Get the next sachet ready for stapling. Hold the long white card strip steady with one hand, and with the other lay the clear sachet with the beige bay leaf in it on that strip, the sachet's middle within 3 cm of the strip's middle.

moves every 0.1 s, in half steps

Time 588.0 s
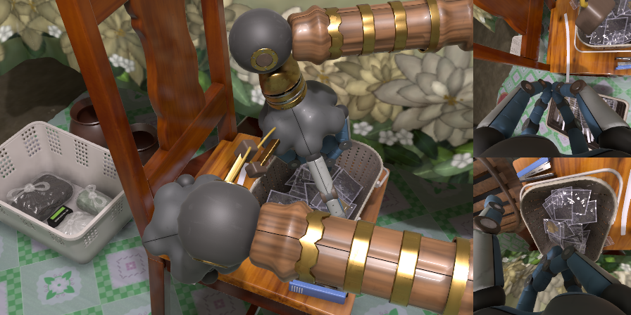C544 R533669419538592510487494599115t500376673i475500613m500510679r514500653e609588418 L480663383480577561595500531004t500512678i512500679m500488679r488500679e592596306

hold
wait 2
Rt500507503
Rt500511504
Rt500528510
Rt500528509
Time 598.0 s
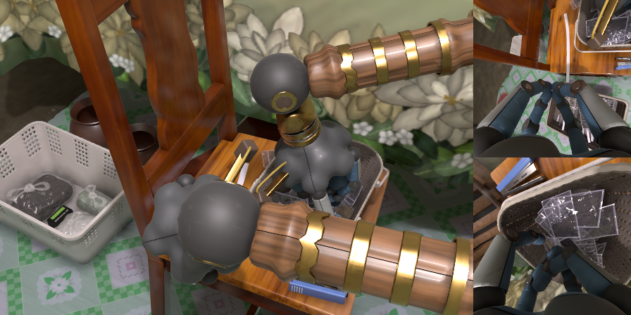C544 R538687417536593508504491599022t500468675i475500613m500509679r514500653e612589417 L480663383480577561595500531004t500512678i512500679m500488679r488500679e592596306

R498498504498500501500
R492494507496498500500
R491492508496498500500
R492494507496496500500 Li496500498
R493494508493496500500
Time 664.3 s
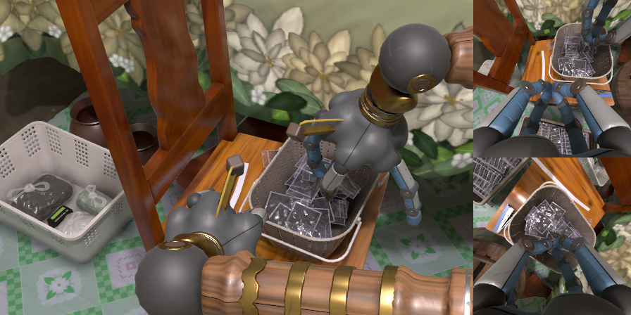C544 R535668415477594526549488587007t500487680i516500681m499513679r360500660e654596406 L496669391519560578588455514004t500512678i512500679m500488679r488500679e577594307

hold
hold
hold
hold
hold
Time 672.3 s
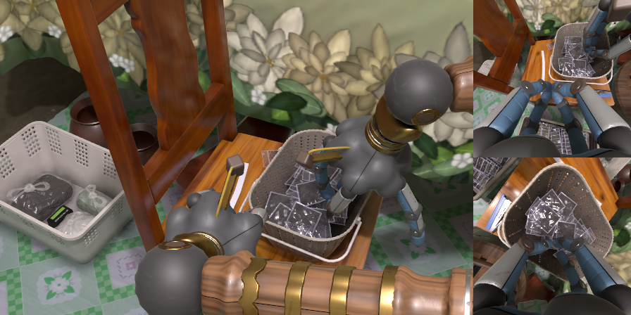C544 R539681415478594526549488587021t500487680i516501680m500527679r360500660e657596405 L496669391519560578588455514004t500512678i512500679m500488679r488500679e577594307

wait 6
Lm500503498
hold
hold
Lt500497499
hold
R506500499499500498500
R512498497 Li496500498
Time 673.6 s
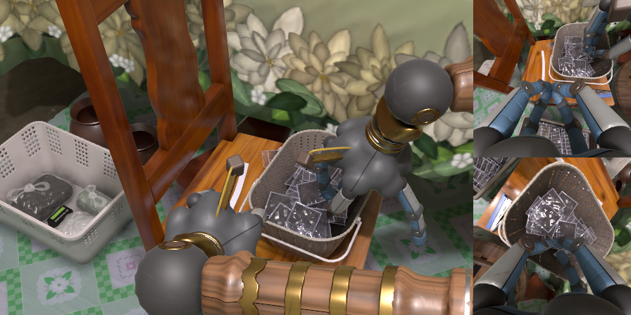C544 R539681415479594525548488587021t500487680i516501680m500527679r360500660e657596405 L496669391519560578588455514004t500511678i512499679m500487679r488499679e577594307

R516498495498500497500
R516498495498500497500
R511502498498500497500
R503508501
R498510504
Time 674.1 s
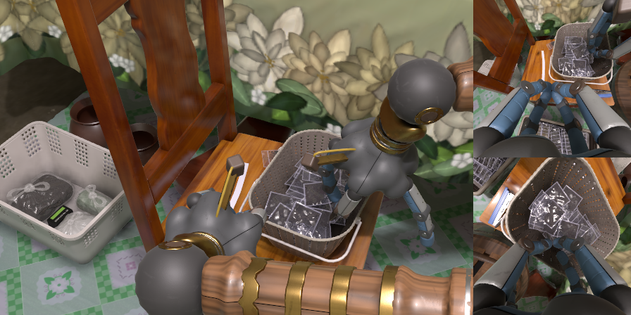C544 R542682414481595524548488587021t500487680i516501680m500527679r360500660e658596405 L496669391519560578588455514004t500511679i512499679m500487679r488499679e577594307

R498510504
R497508502
R495508503501500502500
R493506504502500503500
R493506504502500503500
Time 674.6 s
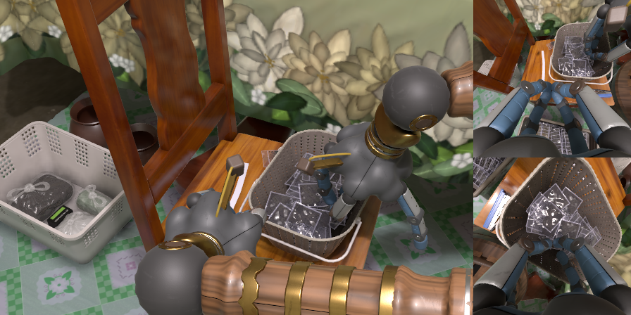C544 R540684415480595525548488587021t500487680i516501680m500527679r360500660e656596405 L496669391519560578588455514004t500511679i512499679m500487679r488499679e577594307

R493504504502500503500
R493504504502500503500
R495504503
hold
hold
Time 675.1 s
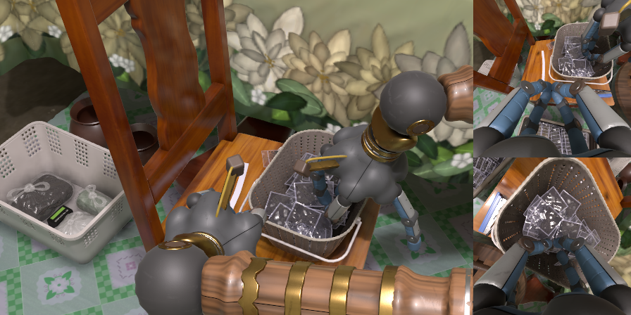C544 R538686416478594526549487587021t500487680i516501680m500527679r360500660e655596406 L496669391519560578588455514004t500511679i512499679m500487679r488499679e577594307

hold
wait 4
Li496499498
hold
Lm500504497
hold
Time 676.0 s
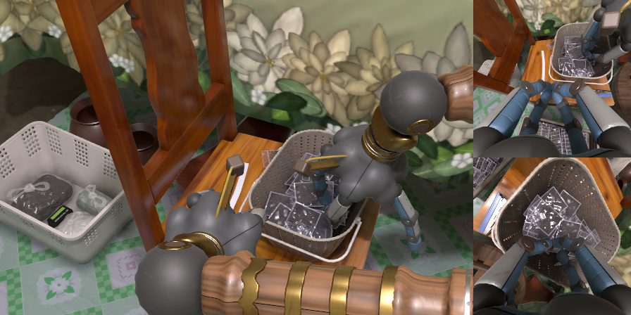C544 R538685416478594526548487587021t500487680i516501680m500527679r360500660e655596405 L496669391519560578588455514004t500511678i512499679m500487679r488499679e577594307

hold
hold
hold
hold
hold
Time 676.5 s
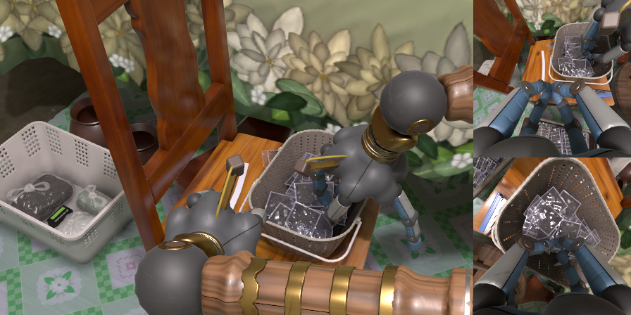C544 R538685416478594526548487587021t500487680i516501680m500527679r360500660e655596405 L496669391519560578588455514004t500511678i512499679m500487678r488499679e577594307

hold
hold
hold
hold
Lm500505498r505500497
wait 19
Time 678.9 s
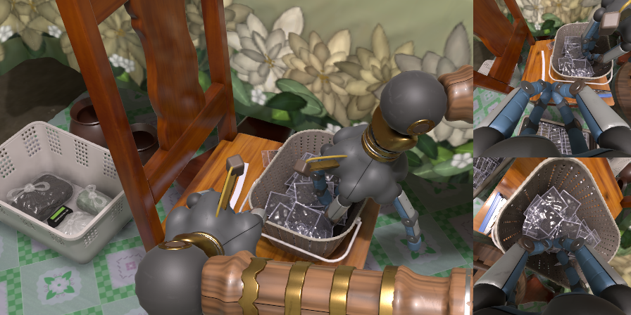C544 R538685416478594526548487587021t500487680i516501680m500527679r360500660e655596405 L496669391519560578588455514004t500511678i512499679m500487679r489499679e577594307

hold
hold
hold
hold
hold
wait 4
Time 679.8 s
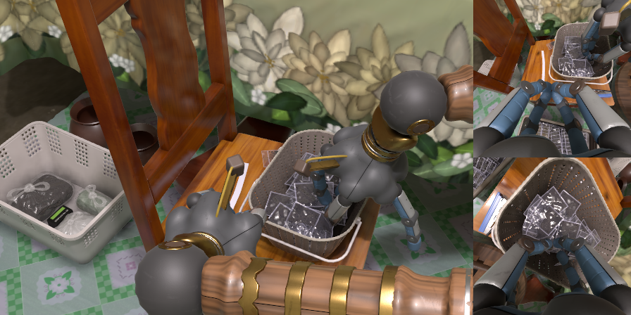C544 R538685416478594526548487587021t500487680i516501680m500527679r360500660e655596405 L496669391519560578588455514004t500511678i512499679m500487679r489499679e577594307

hold
Lr504500498
hold
Ri507499500
hold
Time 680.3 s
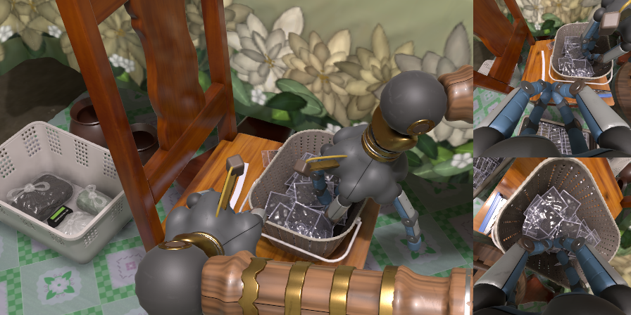C544 R538685416478594526548487587021t500487679i518500680m500527679r360500660e655596405 L496669391519560578588455514004t500511678i512499679m500487679r488499679e577594307

hold
Ri507500500
Ri507500500
Ri507500500
Ri505500499
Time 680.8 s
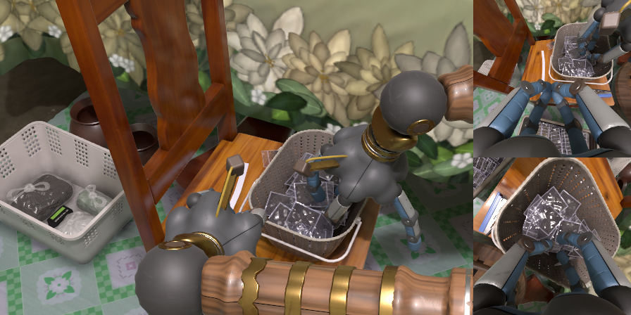C544 R538686416478594526548487587020t500488679i528500680m500527679r360500660e655596405 L496669391519560578588455514004t500511678i512499679m500487679r488499679e577594307

hold
hold
hold
hold
hold
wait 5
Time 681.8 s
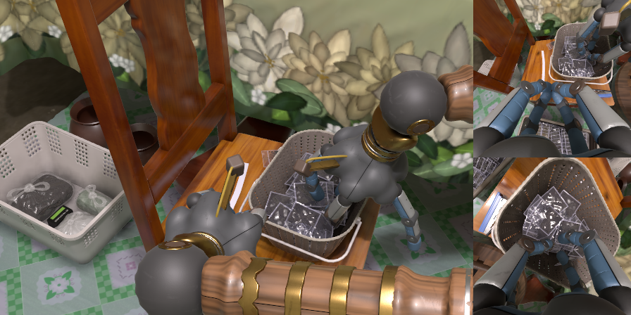C544 R538686416478594526548487587020t500488679i530500679m500527679r360500660e655596405 L496669391519560578588455514004t500511678i512499679m500487679r488499679e577594307

hold
hold
hold
hold
hold
hold
hold
hold
hold
hold
Li496500498r505500498
hold
hold
Lm500504498
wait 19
Li495499498
hold
hold
hold
hold
hold
hold
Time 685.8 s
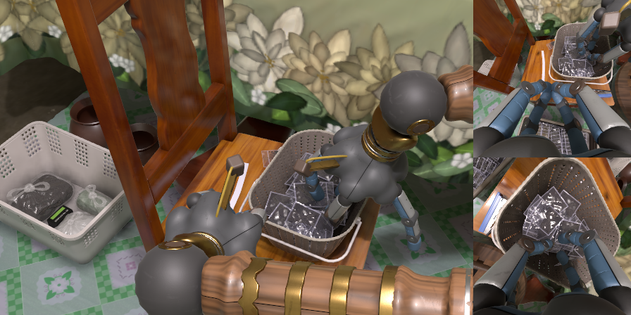C544 R538685416478594526548487587020t500488679i530500679m500527679r360500660e655596405 L496669391519560578588455514004t500511679i512499679m500487679r489499679e577594307

hold
hold
hold
hold
hold
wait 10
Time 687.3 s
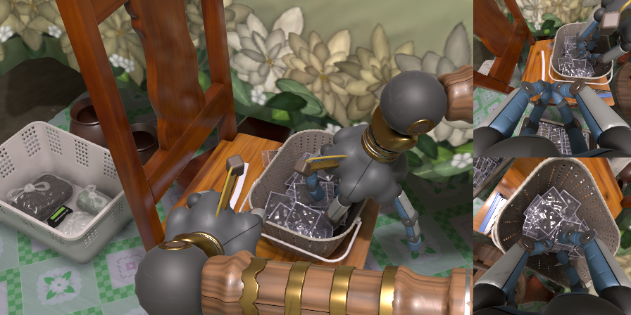C544 R538685416478594526548487587020t500488679i530500679m500527679r360500660e655596405 L496669391519560578588455514004t500511678i512499678m500487679r489499679e577594307

Li496500497
hold
Li496500498
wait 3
R500500500495500496500
R498500501492500491500
R497500502491500489500
R500500500488500488500 L502500499
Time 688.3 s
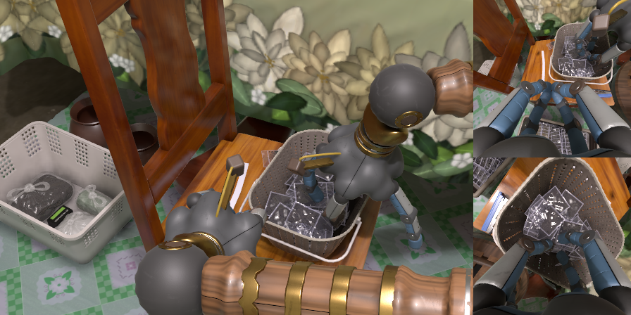C544 R538686416482596522548488587020t500488679i530500679m500527679r360500660e652596407 L496669391519560578588455514004t500511679i512499679m500487679r489499679e577594307

R498500501488502488500
R498500501491502489500
R500500500494500494500
hold
hold
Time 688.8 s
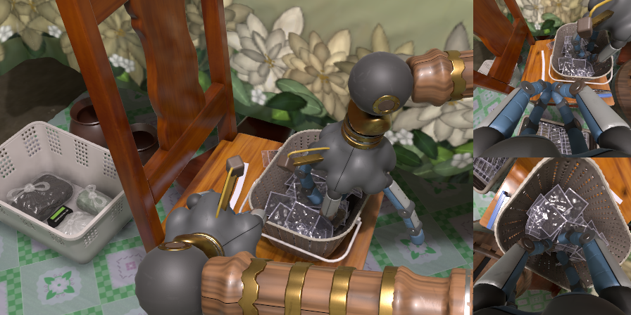C544 R538686416491598515548491588020t500488679i530500679m500527679r360500660e647596408 L496669391519560578588455514004t500511679i512499679m500487679r489499679e577594307

hold
hold
Ri493500500
hold
R500498500i493500500
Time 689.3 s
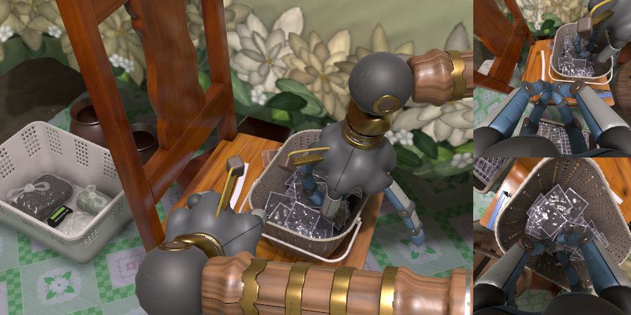C544 R538686416491598515547491588020t500488679i526500679m500527679r360500660e647596408 L496669391519560578588455514004t500511679i512499679m500487679r489499679e577594307

Ri493500500
Ri493500500
Ri493500500
Ri493500499
Ri494500499
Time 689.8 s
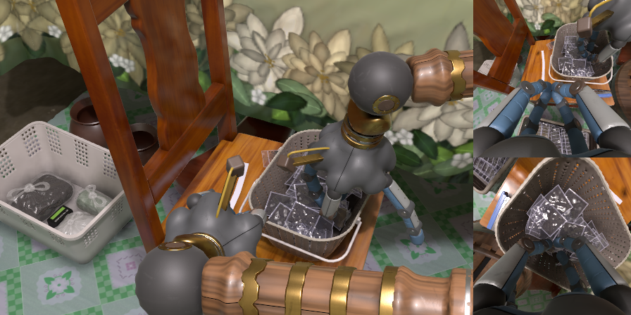C544 R538686416491598515547491588020t500488679i517500680m500527679r360500660e647596408 L496669391519560578588455514004t500511679i512499679m500487679r489499679e577594307

hold
hold
hold
R503496498
R506492494
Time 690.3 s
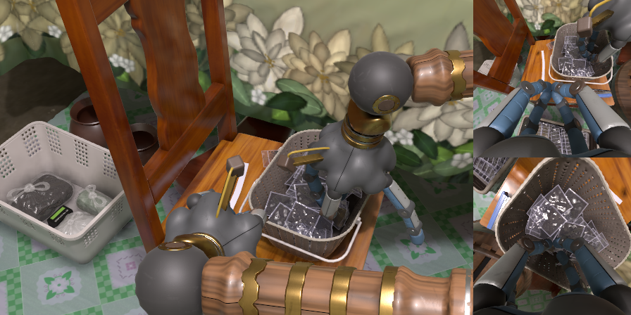C544 R538686416491598515547491588021t500487679i515501680m500527679r360500660e647596408 L496669391519560578588455514004t500511679i512499679m500487679r489499679e577594307

R507490492i497499499
R505492493499500498500
R506492494
R506490494
R506490494
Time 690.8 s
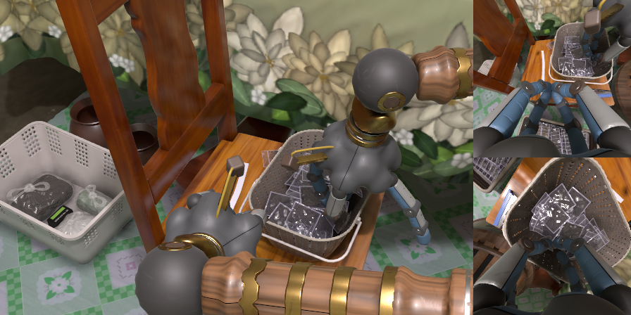C544 R539684413492599515547491588021t500487680i515501680m500527679r360500660e648596408 L496669391519560578588455514004t500511679i512499679m500487679r489499679e577594307

R503488494
R503486494
R504488495
R504490495
R504490495
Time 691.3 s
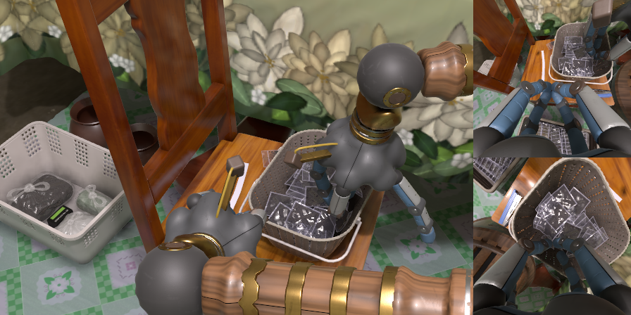C544 R540681412492599515547491588021t500487680i515501680m500527679r360500660e649596407 L496669391519560578588455514004t500511679i512499679m500487679r489499679e577594307

R502492496
R502496499
hold
hold
hold
hold
